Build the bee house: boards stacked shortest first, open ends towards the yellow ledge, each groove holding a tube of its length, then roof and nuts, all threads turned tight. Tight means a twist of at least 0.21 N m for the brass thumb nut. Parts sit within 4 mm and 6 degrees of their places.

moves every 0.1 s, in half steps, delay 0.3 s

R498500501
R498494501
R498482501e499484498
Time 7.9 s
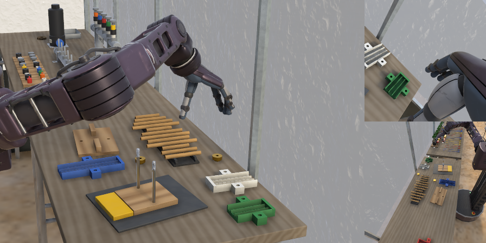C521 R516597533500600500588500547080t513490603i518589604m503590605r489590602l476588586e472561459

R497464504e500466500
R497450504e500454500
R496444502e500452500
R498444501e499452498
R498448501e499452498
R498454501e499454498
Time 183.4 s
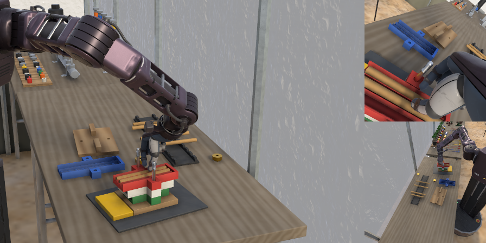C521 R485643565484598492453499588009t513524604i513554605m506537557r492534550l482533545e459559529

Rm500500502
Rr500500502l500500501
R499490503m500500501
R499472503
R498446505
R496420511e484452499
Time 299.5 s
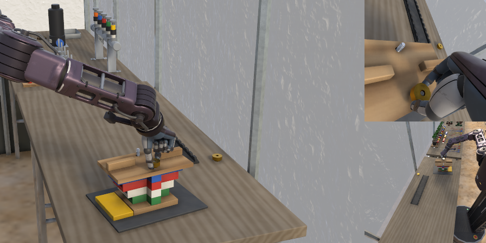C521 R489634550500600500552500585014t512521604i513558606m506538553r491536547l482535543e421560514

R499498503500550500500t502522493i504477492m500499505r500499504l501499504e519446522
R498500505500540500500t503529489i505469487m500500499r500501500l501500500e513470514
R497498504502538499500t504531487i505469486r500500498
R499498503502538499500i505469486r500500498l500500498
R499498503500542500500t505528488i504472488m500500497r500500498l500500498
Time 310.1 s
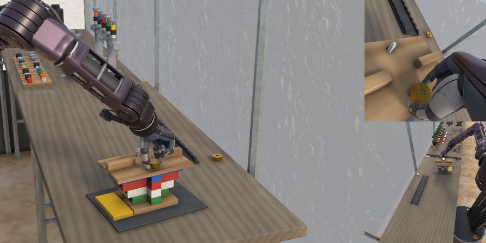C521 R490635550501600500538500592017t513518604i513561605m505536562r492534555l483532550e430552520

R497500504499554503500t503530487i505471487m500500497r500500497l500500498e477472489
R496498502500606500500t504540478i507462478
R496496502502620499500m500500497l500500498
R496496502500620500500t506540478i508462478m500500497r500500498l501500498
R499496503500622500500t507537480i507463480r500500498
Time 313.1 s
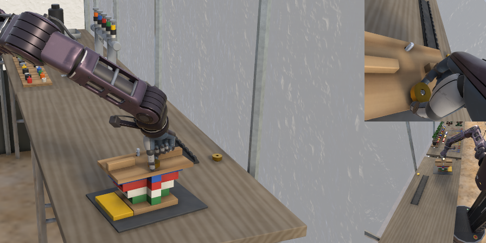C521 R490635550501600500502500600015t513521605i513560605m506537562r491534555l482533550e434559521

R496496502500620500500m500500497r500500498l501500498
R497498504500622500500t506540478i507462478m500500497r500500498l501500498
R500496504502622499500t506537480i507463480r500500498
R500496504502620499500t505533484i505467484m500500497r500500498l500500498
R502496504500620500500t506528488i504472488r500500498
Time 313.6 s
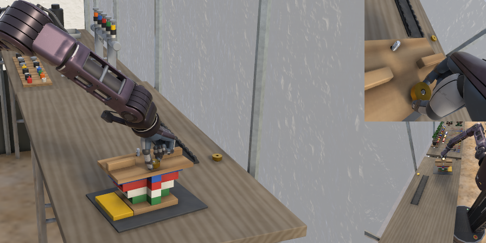C521 R489635550500600500566500575010t512524604i513557605m505537558r492534552l483533547e428547520

R502496504500620500500t506523492i503477492m500500498r500500498l500500498
R502496504497620499500t506519494i501481494m500500498r500500498e564468580
R501496502497620499500t505517494i500484495m500501498r500501498l500501498
R501498502498620501500t504513497i500489497e557498568
R501498502500618500500t500505499i502496499m500500501r500500501l500500501
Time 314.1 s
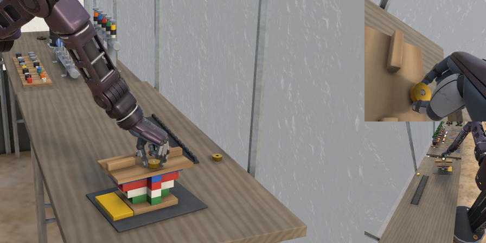C521 R489635550500600501599500483012t511522604i515556605m505537554r492534549l482533545e439533535

R499498503500604500500t498500500i501501500e539514546
R499498503500530500500t499498499i501503500
R501498502500448500500t500497500i501504500
R501498502502394499500e461486454
R496498502502382499500i501499500
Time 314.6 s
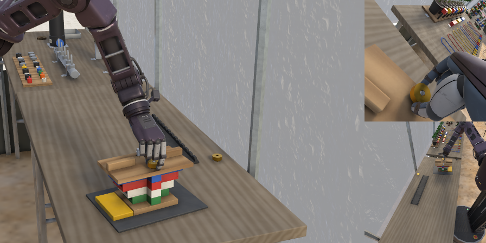C521 R489635550500600500556500417015t510520604i514558605m505537554r492534550l482533545e449534547

R497498504500378500500
R499500503500380500500i500497500
R498500501500380500500t501499500i499500500m500499503r500500502l500500501
R496500502499380498500t501500500i498501500m500500505r500500503l500499503
R496500502499380498500m500500505
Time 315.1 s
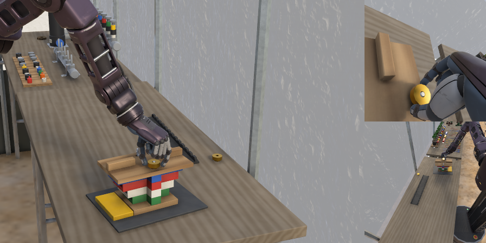C521 R490635550500600501600500497018t510517604i515559605m505537554r492534550l482533545e437533533

R496500502500380500500t501500500
R499500503498380501500r500500502
R500498504500382500500t501506500i499501500m500500503r500500503l501500502
R498498505500380500500
R497498504501388502500t501503500
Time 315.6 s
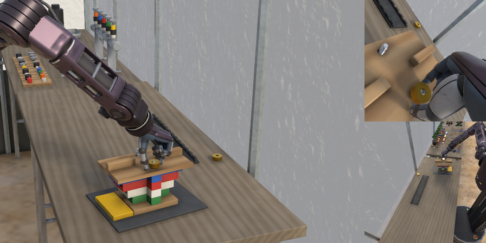C521 R489635550500600500556500583019t512517605i513560605m505537560r492534553l482532548e427550519

R497498504501426502500t501511497i501487497m500500499r500500499
R497498504499468503500t503527489i504471489m500500497r500500498l500501498
Rt505539479i507461479l500500498
Rt505539478i505462478m500500497r500500498
Rt509539478m500500497r500500498l501500498
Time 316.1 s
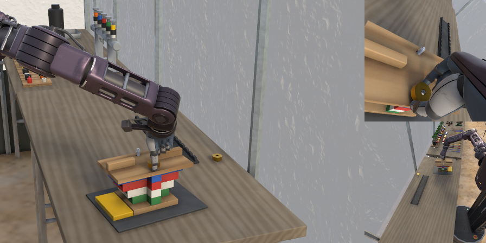C521 R490635550500600500486500599011t513523604i515558605m505536561r492534554l482533549e436563522

Rt512538478r500500498
R500496504500508500500t512534483i504467483m500500497r500500498l501500498
R500496504499544498500t511528487i503472488r500500498l500500498
R500496504499586498500t508523491i502478492m500500497r500500498e458452476
R497496504500612500500t505519494i501483495r500500498l500500498
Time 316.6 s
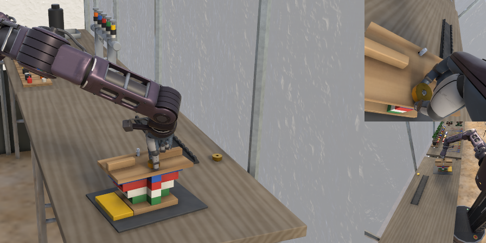C521 R489635550499600500487500599010t510524604i514557605m505536557r492534551l483533546e436563522

R497496504502620499500t504517495i501486496m500501498r500500498l500501499
R499498503502620499500t502516495i502487496l500501499
R499496503500616500500t502513496i502489497r499501499
R500496504500614500500t502517495i502485496l500501499
R503496505499614498500t503524491i504477492
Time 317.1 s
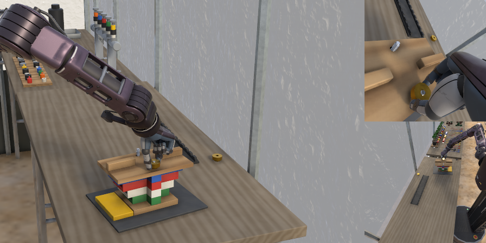C521 R489635550500600500567500575012t514522604i512557605m505537553r492534549l482534544e427548519

R503496505499616498500t504530487i505472488r500501499
R501496502499618498500t504530488i505475489
R499496503500620500500t504527489i504477490r500501499
R501496502500620500500t503523492i504481493
R502496504500620500500t501510498i500492498e544510557
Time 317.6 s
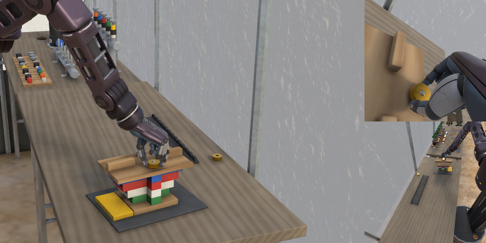C521 R489635550500600500599500487012t514522604i512556605m505537553r491535547l482535543e440531538

R503496505500612500500t502499500i492501500
R500498504500548500500t503497500i497503500
R501498502500462500500t502497500i498503500r500499500
R498498501500400500500e464492451
R496498502500382500500t501499500i499500500
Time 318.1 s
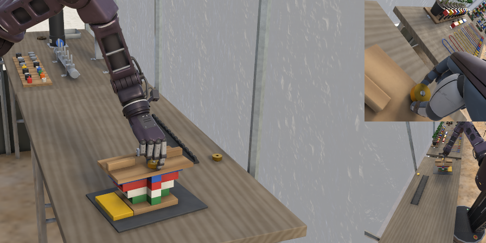C521 R490635550500600500555500416015t513520604i513558605m505537553r491536547l482535543e450532550

R496500502500380500500
R499500503500380500500
R499500503500380500500
R496500502500378500500t499499500m500500502r500500501l500500501
R496500500500382500500
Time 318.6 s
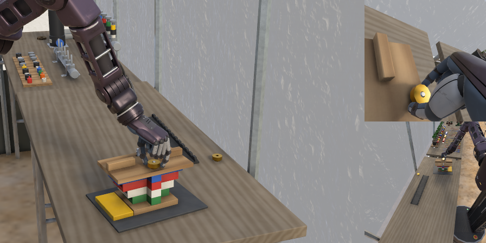C521 R490635550500600500600500492018t514518604i512559605m505537553r492535547l482535543e438533535

R498500501500384500500r500500501
R499500503500384500500r500500501
R500498504500382500500t499503500m500499505r500499505l501499504
R498496505500382500500t499505500i501499500m500499508r500499507l501498506
R498496505500382500500t499505500
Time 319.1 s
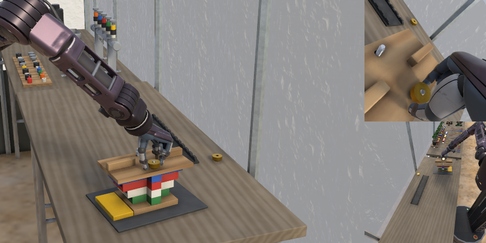C521 R489635550500600500561500579019t514517604i512560605m505537555r492535549l482535544e427549519

R497498504501444502500t500506499i501493499m500500503
R499500503501530502500t502519494i503479493m500500499r500501499l500500499e485492492
R497498504500596500500t503534485i506466484m500500497r500500497l500500498
R496496502500616500500t505540479i507462478
R496498502500616500500t505538480i506465480m500500497r500500498l501500498
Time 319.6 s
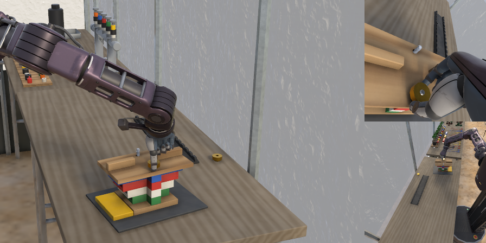C521 R490635550500600500508500600012t513521604i513557605m505536562r492534555l482533549e433560520

R499498503500612500500t507538480i507464480m500500497r500500498l501501498
R500496504500606500500t507533484i506467483r500500498
R502496504502604499500t507529487i504471487m500500497r500500498l500500498
R502496504499604498500t506523491i503476491r500500498l500500498e557438575
R502496504499610498500t505519494i502482494m500500497r500500498
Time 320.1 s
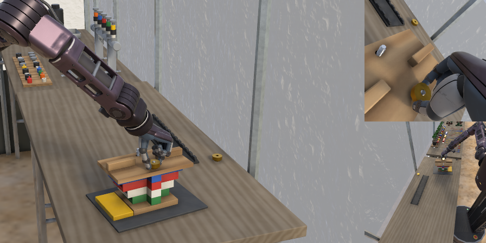C521 R489635550499600500586500552011t511523604i513556605m506536557r492534551l483533546e429542523

R501496502498616501500t505516495i501486496r500500498e562472579
R501498502500618500500t504512497i502490497m500501498r500501498l500501499e560484580
R499498503500620500500t503507499i501494499r500501499
R499498503500620500500t500502500i500498500m500500501r500500501l500500501e550506569
R499498503500600500500t499499500i499501500l500499501
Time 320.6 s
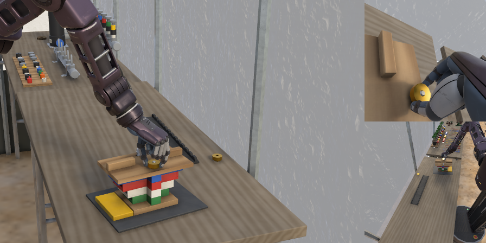C521 R489635550500600500593500462013t513521604i512556605m506537554r492534548l482534544e443531541

R500498504500522500500t500497500i500503500
R501498502500440500500i500503500e480494472
R498498501500392500500t500498500
R496498500500380500500t500497500i500499500m500500501
R497500504500380500500i500499500
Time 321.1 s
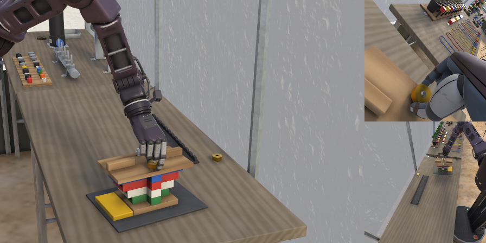C521 R490635550500600500569500427017t512518605i512559605m506537554r492534549l482533545e448532548

R499500503500380500500t500499500m500500502r500500502l500500501
R497500504500382500500t500501500i500501500m500500504r500500503l501499502
R496500502500386500500m500500505r500500503l500500504
R498500501500384500500t500502500m500500505r500500503
R498500501500382500500r499500503
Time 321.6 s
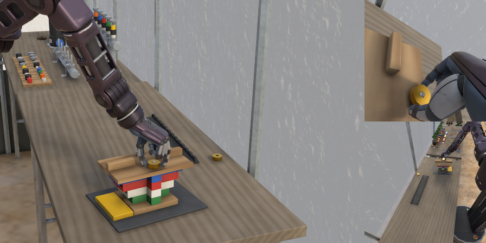C521 R490635550500600500598500518019t512516605i512559605m506536557r492534551l482533545e434535530

R499498503500380500500r500500502l500500501
R500496504500380500500t500505500i500495500m500500501r500500502l500500502
R499496507500380500500t501505499i501495499r500500501
R498498505500396500500t502518495i503481495m500500499r500500499l501500499
R497498504501470502500t503531487i505470486m500500497r500500497
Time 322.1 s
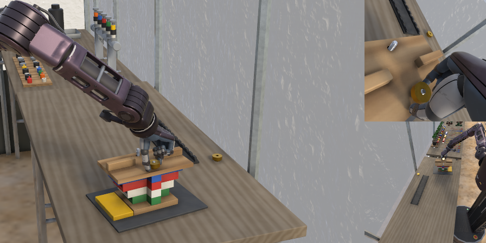C521 R490635550500600500538500592017t512518605i512561605m506536562r492534555l482533549e429554519

R497498504501552502500t504540479i507462478
R496498502500606500500m500500497r500500498l501500498
R496498502500620500500t506540478i506463478m500500497r500500498
R499498503500622500500t508538479i506464479r500500498l500500498
R501496502500620500500t509535483i505466483m500500497r500500498l500500498
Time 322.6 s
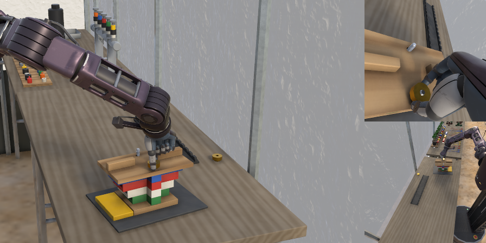C521 R489635550500600500532500595011t510523604i514556605m506536559r492534553l483533548e430555519

R501496502499620498500t509530487i504471487r500500498l500500498
R502496504499618498500t508526490i504474490m500500497r500500498
R502496504499618498500t506521493i502479493r500500498l500501498
R501496502499620498500t505517495i503484495m500501498r500501498e564468585
R501498502500620500500t503512497i502489497
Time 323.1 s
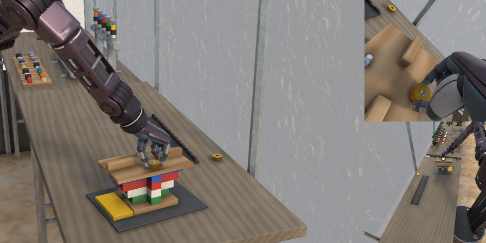C521 R489635550500600500597500523011t512523604i512556605m506536555r492533550l482533545e434535529

R501498502500620500500t502508498i501493498e557494579
R501498502500618500500t500503499i500497499
R501498502500612500500t500499500i500501500m500499501r500499501e545512563
R499498503500576500500t500498500i500503500l500500501
R499498503500534500500t501497500i500504500
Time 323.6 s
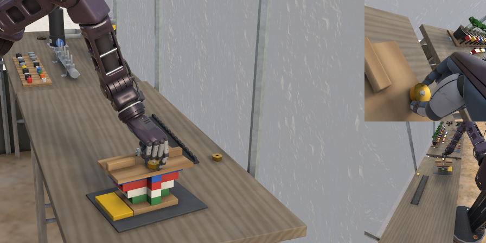C521 R489635550500600500572500431014t513521604i512557605m506537553r492534548l482534544e448531548

hold
R498498501t500497500
Rt500499500i500499500m500500504r500500503l500499502
R499498503500476500500i500499500m500500505l500499503
R500498500500432500500t500501500m500500505r500499503
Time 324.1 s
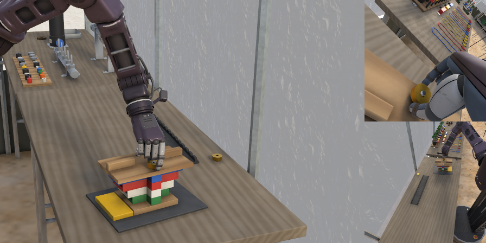C521 R489635550500600500545500410019t513517604i512561605m506536554r492533549l482534544e451532553

R499498498500398500500m500500505r500500502l500500503e462490447
R496500500500384500500
R496500502500380500500r500500501e447504425
R497500504502380499500r500500501l500500501
R499498503501382497500r499501502
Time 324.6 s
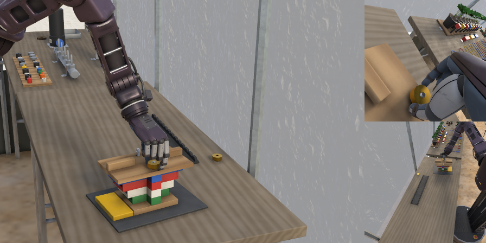C521 R490635550500600500586500449018t513517604i512560605m506536561r492533553l482533549e445531544

R497500504499386498500
R498500501497388499500m499501501
R498500501498386501500r500500501
R499500503500384500500
R500498504500382500500
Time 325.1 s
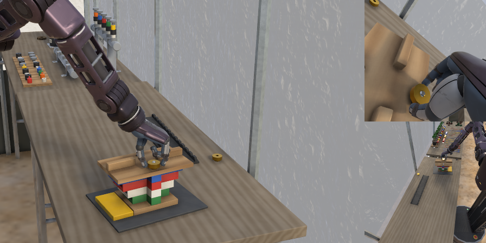C521 R489635550500600500590500543018t513517604i512560605m505536562r491534555l482533550e430539524

R501496506500380500500t500505500i500496500
R498496505501378502500
R497498504501414502500i500501500
R497498504501496502500t501511497i502489497m500500499r500500499
R497498504500574500500t502527490i504473490m500500497r500500498l501500498
